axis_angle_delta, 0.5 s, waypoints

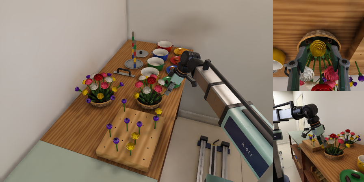R 606 449 80, 0 36 -93, -100 1 0, 46. Camera -258 335 773, 73 25 -64, 33 -94 1

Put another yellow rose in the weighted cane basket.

position: -20.2 2.4 3.7; rotation: -0.53 0.30 -0.79 25.1
